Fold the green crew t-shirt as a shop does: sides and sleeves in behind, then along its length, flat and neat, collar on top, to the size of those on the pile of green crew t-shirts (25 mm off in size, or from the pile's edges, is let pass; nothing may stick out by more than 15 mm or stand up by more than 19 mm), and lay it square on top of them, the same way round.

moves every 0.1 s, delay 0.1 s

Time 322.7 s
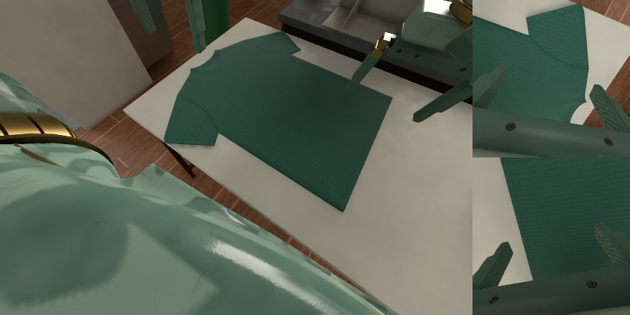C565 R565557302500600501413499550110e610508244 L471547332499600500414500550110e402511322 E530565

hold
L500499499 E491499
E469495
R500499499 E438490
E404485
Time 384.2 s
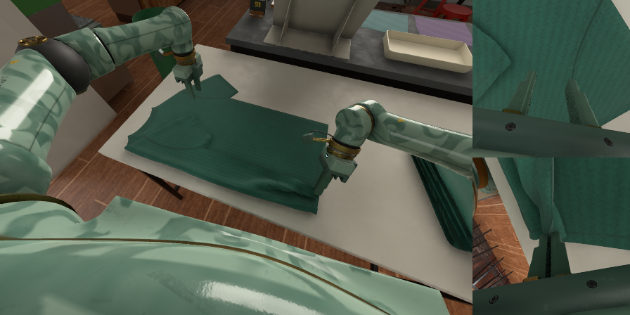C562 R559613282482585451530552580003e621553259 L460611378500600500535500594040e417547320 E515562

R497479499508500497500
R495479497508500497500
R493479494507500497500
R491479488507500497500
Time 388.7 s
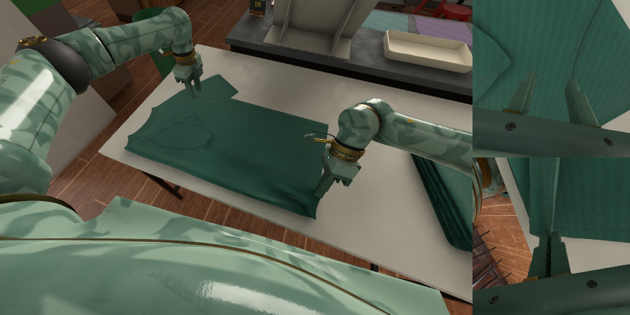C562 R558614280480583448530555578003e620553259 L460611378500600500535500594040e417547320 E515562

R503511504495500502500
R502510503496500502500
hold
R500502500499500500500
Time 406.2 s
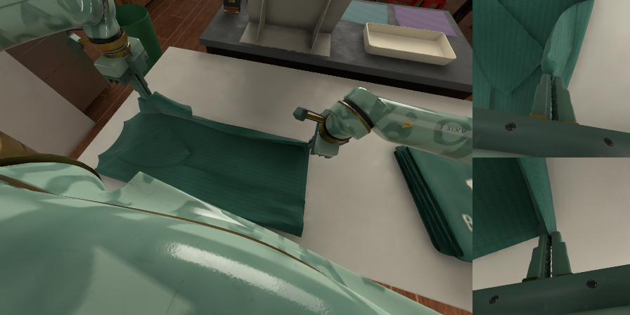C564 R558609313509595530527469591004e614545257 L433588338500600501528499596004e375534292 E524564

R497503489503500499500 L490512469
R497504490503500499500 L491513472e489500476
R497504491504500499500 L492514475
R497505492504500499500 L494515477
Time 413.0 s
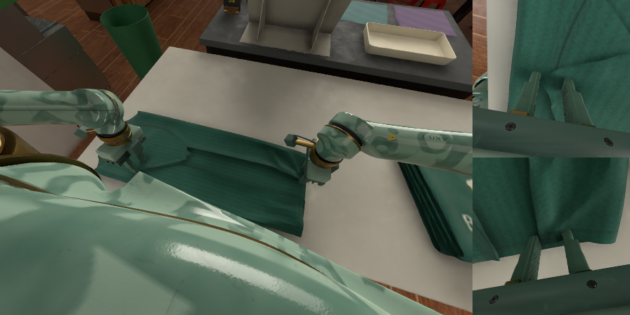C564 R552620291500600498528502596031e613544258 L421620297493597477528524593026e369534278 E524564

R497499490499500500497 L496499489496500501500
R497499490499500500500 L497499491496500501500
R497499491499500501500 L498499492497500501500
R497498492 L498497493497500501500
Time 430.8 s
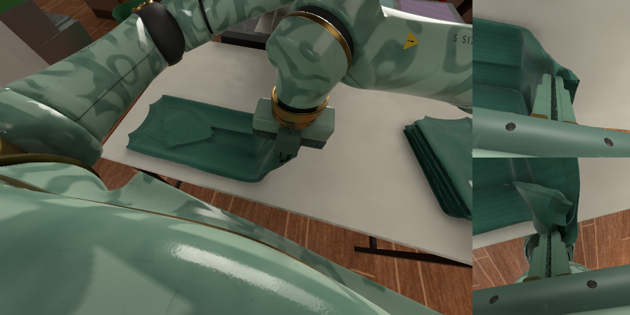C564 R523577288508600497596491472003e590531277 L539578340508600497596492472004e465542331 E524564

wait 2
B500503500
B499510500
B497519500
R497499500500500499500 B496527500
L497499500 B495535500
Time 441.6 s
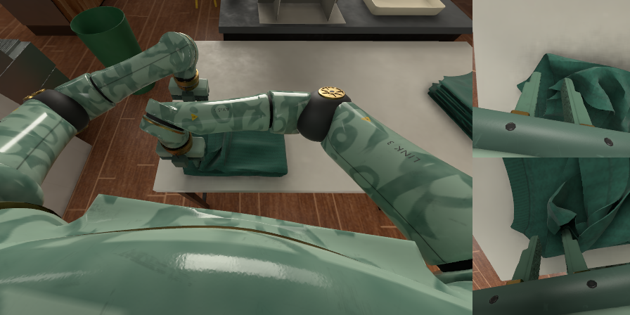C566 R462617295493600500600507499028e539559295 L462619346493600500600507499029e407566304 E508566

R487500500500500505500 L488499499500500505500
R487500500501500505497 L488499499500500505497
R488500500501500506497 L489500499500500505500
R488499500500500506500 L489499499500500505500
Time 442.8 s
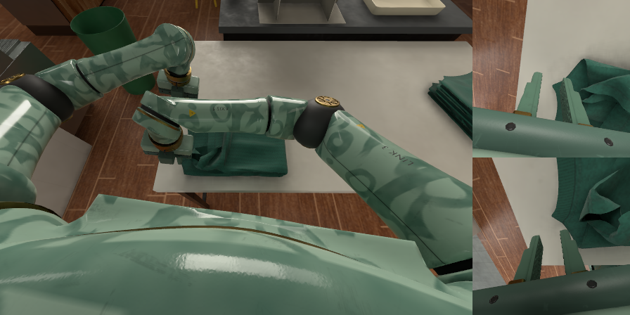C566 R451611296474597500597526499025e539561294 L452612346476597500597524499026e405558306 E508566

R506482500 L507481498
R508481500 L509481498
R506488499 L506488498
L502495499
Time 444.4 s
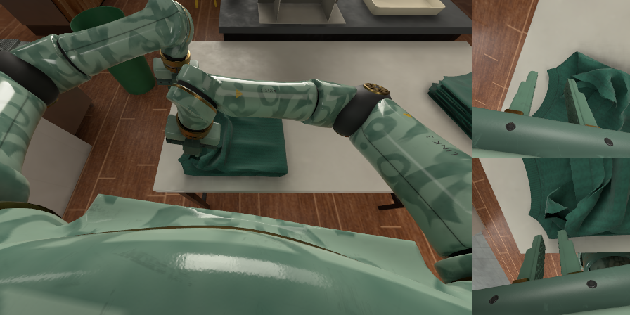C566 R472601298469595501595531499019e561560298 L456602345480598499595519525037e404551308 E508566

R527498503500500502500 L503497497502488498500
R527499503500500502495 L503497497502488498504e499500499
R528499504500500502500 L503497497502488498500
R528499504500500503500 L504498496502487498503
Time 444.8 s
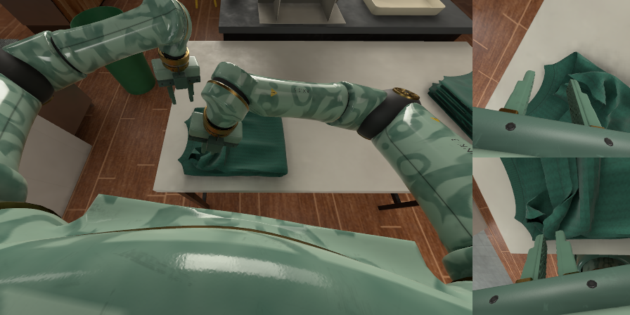C566 R482600299466594501594534499014e574561296 L457601344483599499590516540044e403550308 E508566

R528499504500500503500 L504498496503486498500
R528500504500500502496 L505499496503486498504
R527501505500500502500 L506499494502485497500
R527501506500500502500 L506500493501483497503
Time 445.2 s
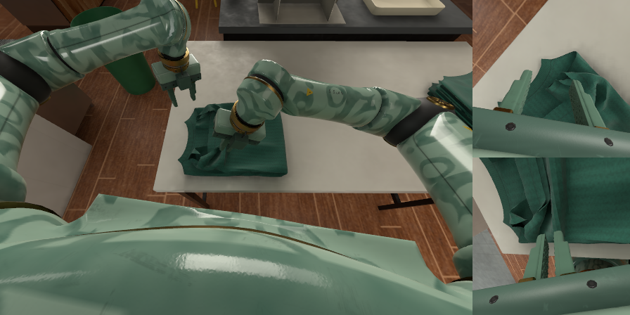C566 R494600302462593501593538499010e588562291 L459600342486599500581511558051e403549308 E508566

R527502507500500502500 L508500491501482497500
R526503508499500502500 L510500490501482498504
R525505509 L511500489501482498500
R525505510500500502503 L512500488501482497503
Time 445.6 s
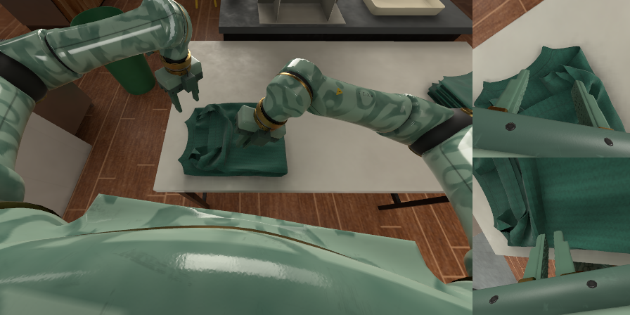C566 R505601305459591501591541499010e599562286 L462601339490599499563507577058e403548308 E508566

R524506511500500502503 L513500487501483497500
R522507510500500502494 L513501486500483498503
R521507511 L514501485500484498500
R520507512500500501500 L514501485501485498503
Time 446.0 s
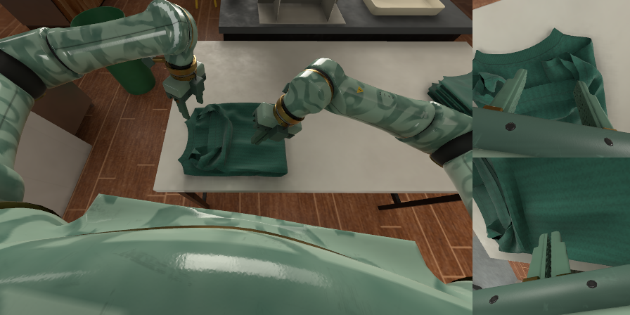C566 R515604310457590501590543499004e606563280 L468601333494600498541504591064e404547309 E508566

R518507511500500501500 L514501485501485498500
R517508510500500502495 L513502486501486498500
R516507510 L513502487501488498500
R515507510500500501500 L512502487500488498504
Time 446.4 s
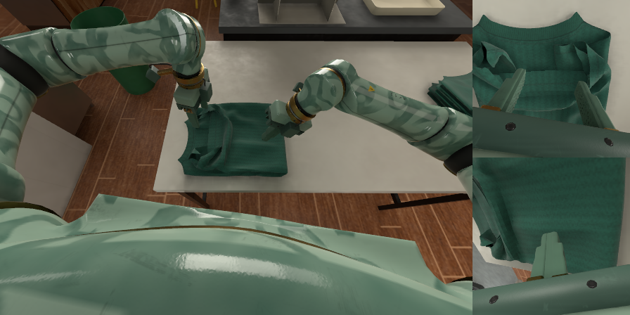C566 R523608315455589500589545499000e610563276 L474602327497600499521501598067e406546310 E508566

R513506509 L512501488500489498500
R512506508501500501500 L511501489500490498500
R510505507 L509501490501492499500
R508504506500500501500 L508501491501493499500e504504501
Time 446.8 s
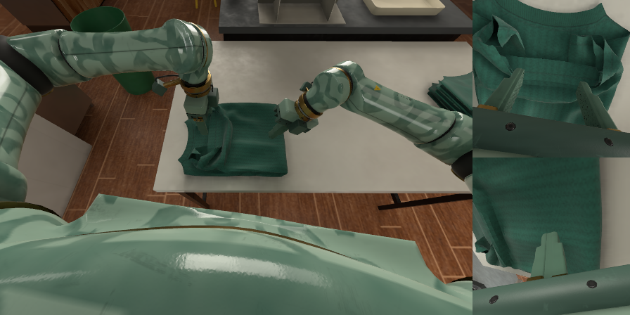C566 R528611319453589501588547499000e612564274 L478603322499600499506501600071e408546311 E508566

R505502504 L505500494500496499500
hold
hold
L500500500500500500500
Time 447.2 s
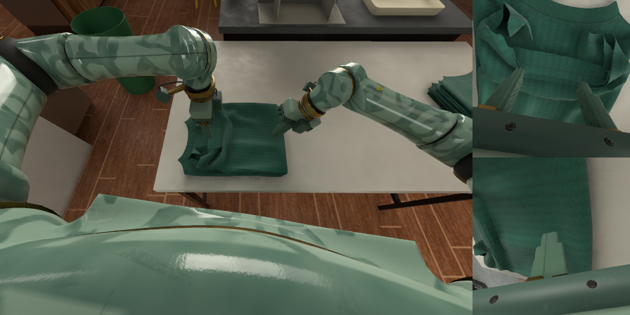C566 R530612320453588501588547499000e613564273 L480603321500600500501500600071e408547311 E508566

hold
R500501500 L504502500
R500503499 L508504501
R500504499 L512506502
R501504499 L514507503
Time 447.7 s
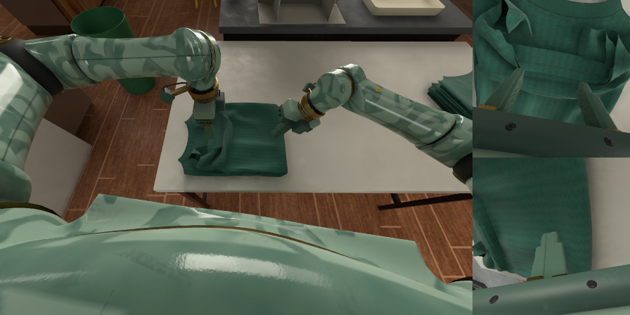C566 R530613320453588501588547499000e612564273 L483605321500600500501500600071e411549312 E508566

R501505499 L514508503
R501505499 L513510502
R501505499 L511512501
R501505500 L508513501
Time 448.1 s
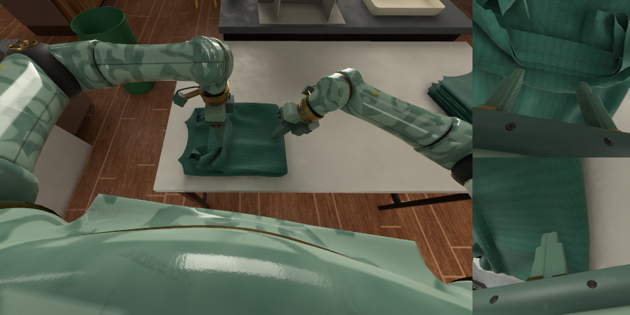C566 R531615320453588501588547499000e612565273 L489609322500600500501500600071e417552313 E508566

R501505500 L506513500
R500505499 L505513500
R500505499 L504513500
R501504499 L502513500
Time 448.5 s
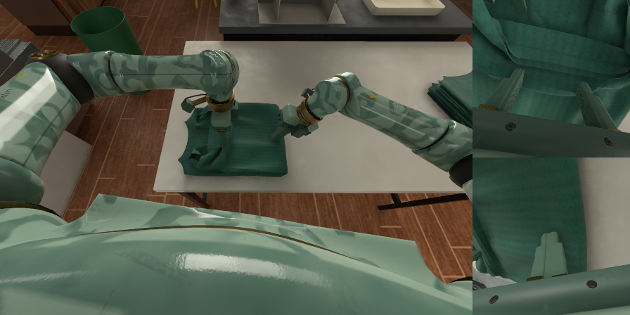C566 R531617320453588501588547499000e612566272 L491615323500600500501500600071e419556313 E508566

R501503499 L501511499501500500497
R501503500 L501508499
L500505499
hold
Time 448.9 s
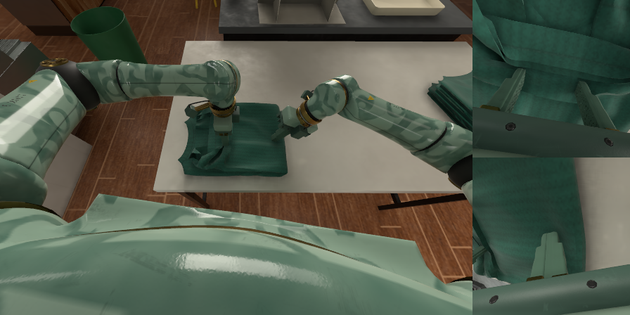C566 R531619320453588501588547499000e612567272 L491619323500600501501499600068e420558313 E508566

hold
hold
L500500500500500500503
hold
L500500499500500500497
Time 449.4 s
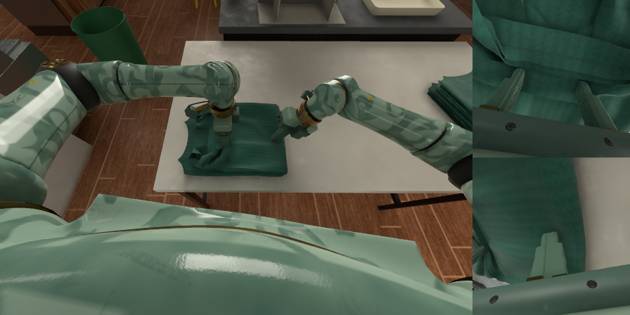C566 R531619320453588501588547499000e612567272 L491619323500600500501500600071e420558312 E508566

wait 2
L500499500
hold
R500500499
R500501499 L500500500500500500503
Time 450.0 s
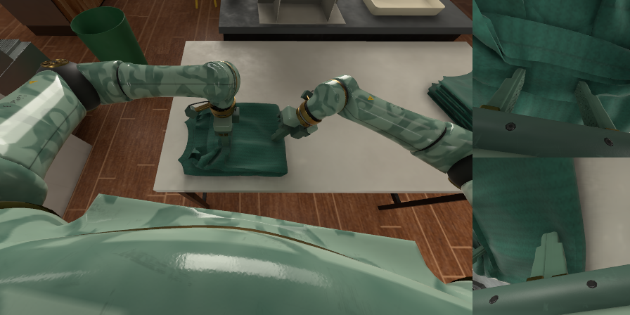C566 R531619320453588501588547499000e612567272 L491619323500600500501500600068e420558312 E508566

hold
R500501500
R499501500 L500499499
R499502499
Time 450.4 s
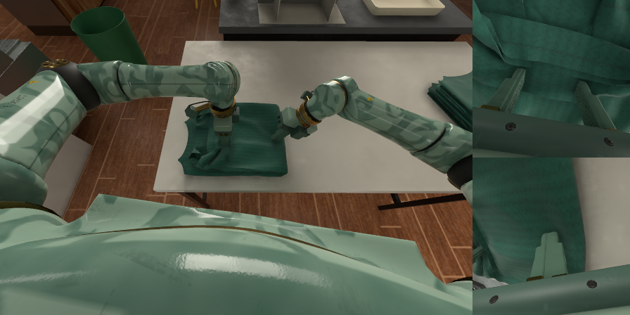C566 R531619320453588501588547499000e612567272 L491619323500600500501500600071e420558312 E508566

hold
R500501499 L500500500500500500497
R500501500
R500502500
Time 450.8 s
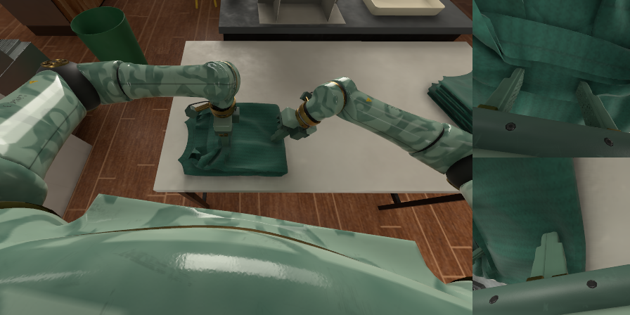C566 R531620320453588501588547499000e612567272 L491619323500600500501500600068e420558312 E508566

R500501499
hold
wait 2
L495499499500500500503
L490499499
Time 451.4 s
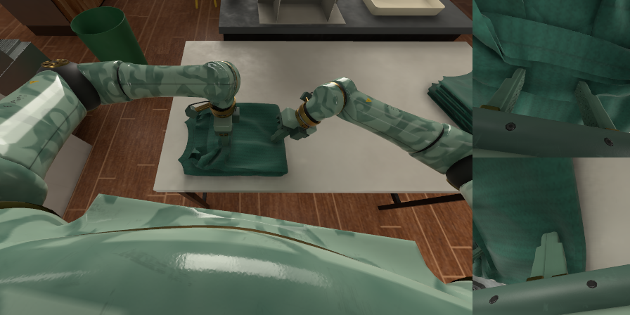C566 R531620320453588501588547499000e612567272 L491619323500600500501500600068e419558312 E508566

L488500500
L488500500500500500497
L488500500
L488500500
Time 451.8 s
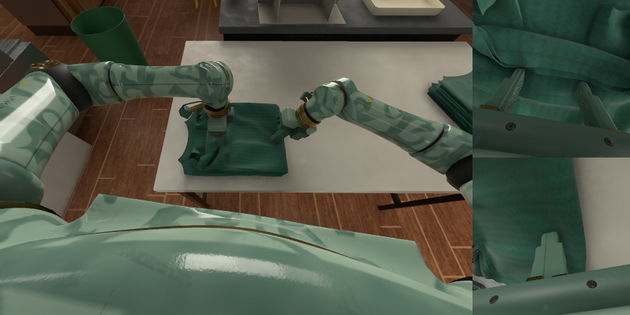C566 R531620320453588501588547499000e612567272 L486619323500600500501500600068e414558311 E508566

L487500500
L487500500
L487500500
L487500499
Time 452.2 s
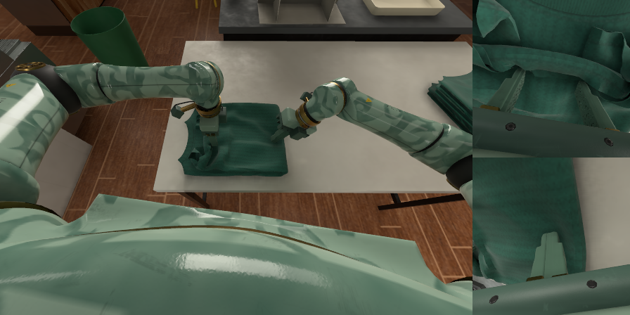C566 R531620320453588501588547499000e612568272 L480619323500600500501500600068e409557309 E508566

L488500499
L488500500
L487500500
L486500500
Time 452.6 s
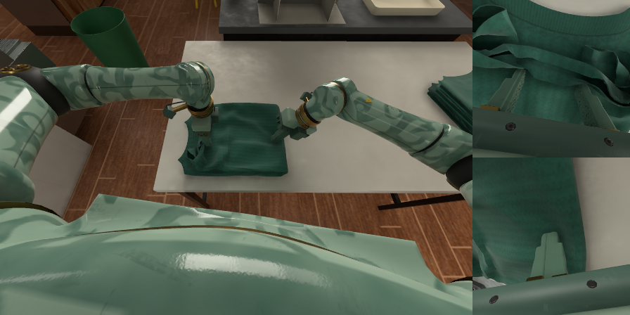C566 R531620320453588501588547499000e612567272 L476619323500600500501500600068e404557307 E508566

L487500500
L487500500
L487500500
L487500500
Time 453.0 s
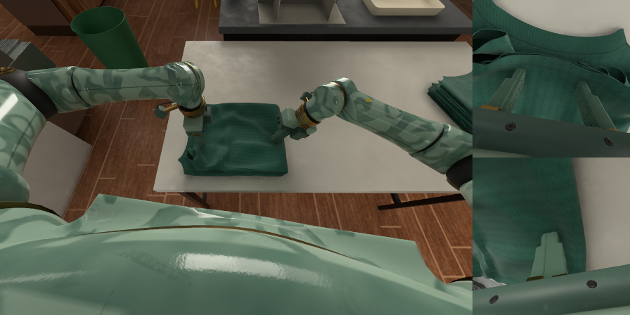C566 R531620320453588501588547499000e612567272 L470620323500600500501500600068e400556304 E508566

L487500500
L488500500
L488500499
L488500499
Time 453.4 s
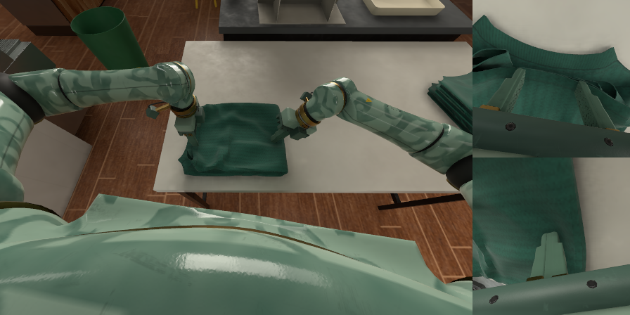C566 R531620320453588501588547499000e612567272 L465620323500600500501500600068e395556301 E508566

L488500500
L489500500
L493500500
hold
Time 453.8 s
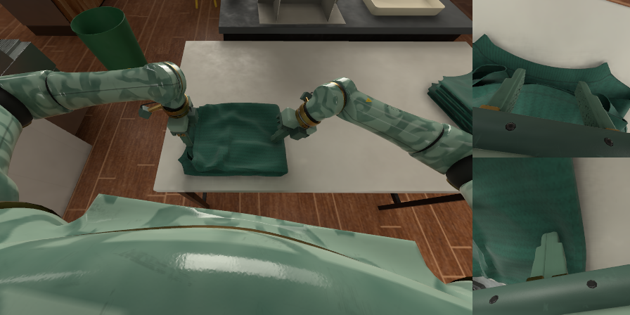C566 R531620320453588501588547499000e612567272 L460620323500600500501500600068e392555299 E508566

hold
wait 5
L499495499500500500497
L499490499500500500495
L499487498
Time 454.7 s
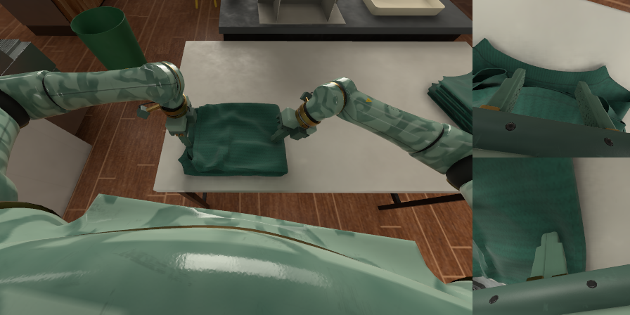C566 R531620320453588501588547499000e612567272 L459619323500600500501500600063e392554299 E508566

L500487497500500500497
L500488497
L501490496
L503491495
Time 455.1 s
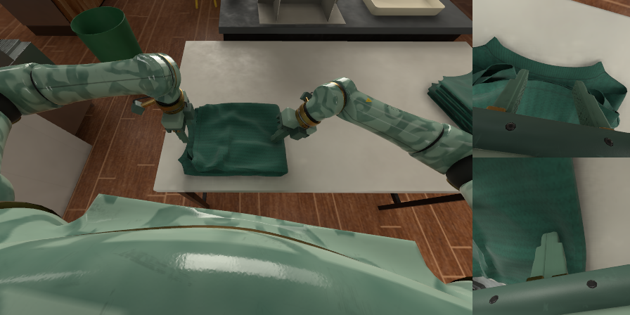C566 R531620320453588501588547499000e612567272 L459614322500600500501500600060e391551299 E508566

L505492493500500500495
L509493491
L512493490500501500497
L516493488
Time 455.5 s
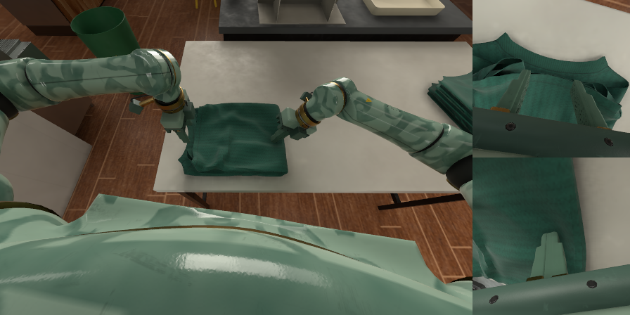C566 R531620320453588501588547499000e612567272 L463610318500600500501500600052e393550301 E508566

L518494486499500500496
L520495486
L521496486500500500497e517503511
L521498484
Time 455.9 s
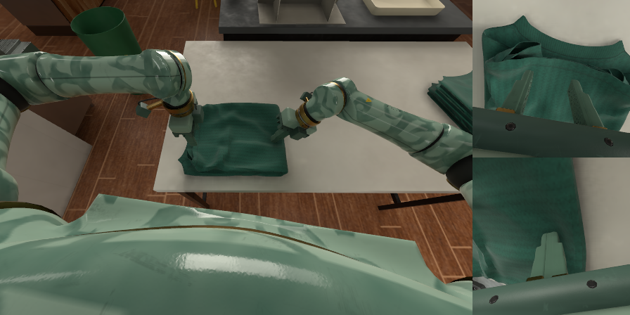C566 R531620320453588501588547499000e612567272 L470608313500600500501500600045e399550306 E508566

L520499484500500500497
L521501484
L523504482500500499497
L523506482
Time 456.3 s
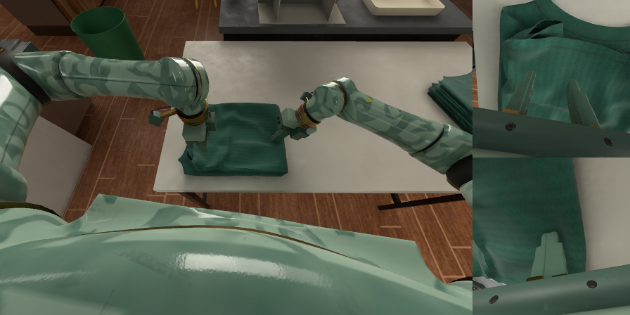C566 R531620320453588501588547499000e612567272 L479608307500600500501500600039e408551310 E508566

L521507483
L517509486
L511511490
L501517494
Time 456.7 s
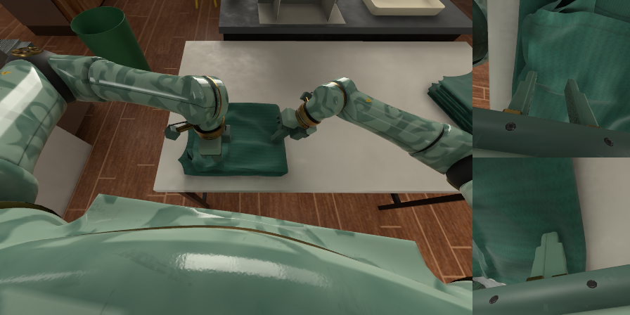C566 R531620320453588501588547499000e612567272 L487612300500600500501500600039e416554312 E508566

L493522497500500500497
L487518499
L482509499
L477503499500500500500
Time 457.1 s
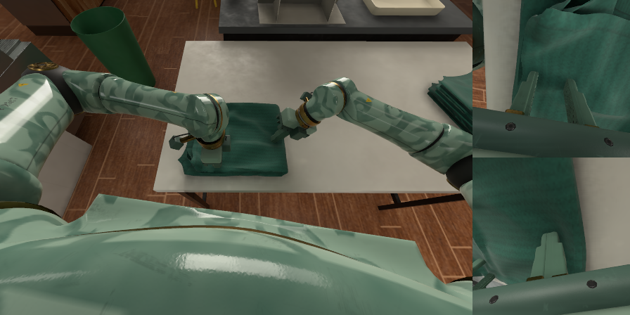C566 R531620320453588501588547499000e612567272 L483619299500600500501500600036e411559309 E508566

L474502500
L473501501e472501485
L473501500
L473501500
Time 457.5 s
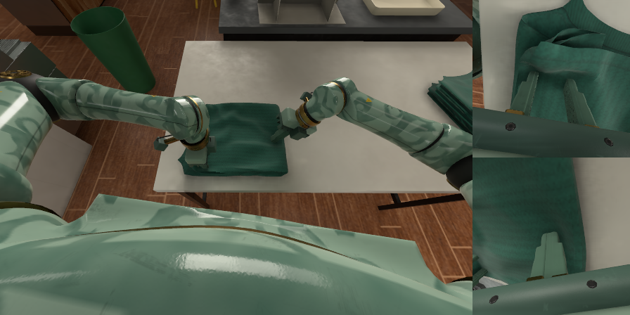C566 R531620320453588501588547499000e612567272 L473620299500600500501500600036e399559303 E508566

L473500500
L475500500
L478499500
L481495501
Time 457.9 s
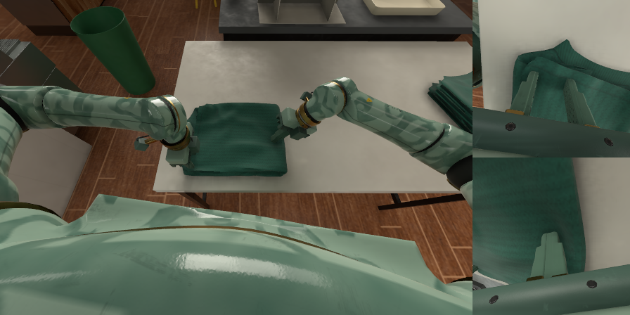C566 R531620320453588501588547499000e612567272 L462620299500600500501500600036e389556296 E508566

L484490502
L489485503
L494484505
L499485507
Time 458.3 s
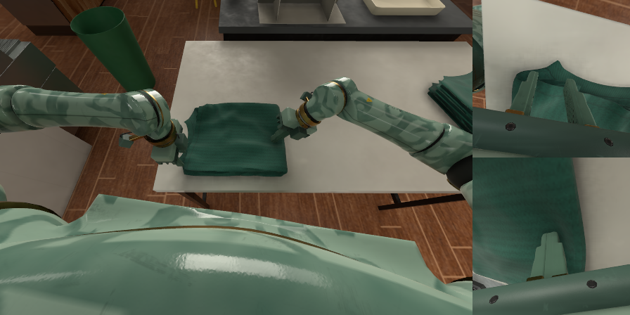C566 R531620320453588501588547499000e612567272 L456615300500600500501500600036e384552293 E508566

L501487508
L503489510
L504490511
L506491511
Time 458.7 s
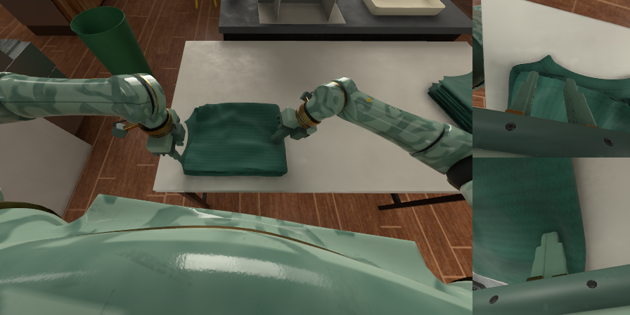C566 R531620320453588501588547499000e612567272 L457610304500600500501500600036e385549295 E508566

L507492511
L509493512
L509494512
L510495511
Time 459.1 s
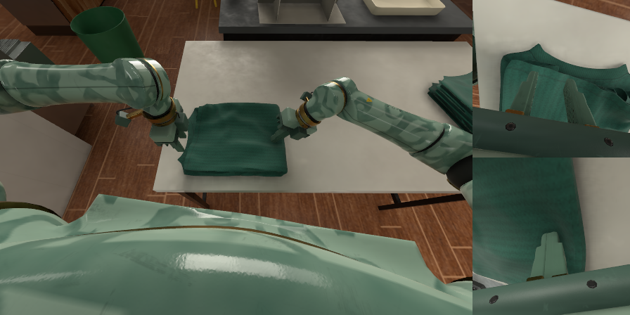C566 R531620320453588501588547499000e612567272 L460607309500600500501500600036e389547298 E508566

L509497510
L506498506
hold
hold
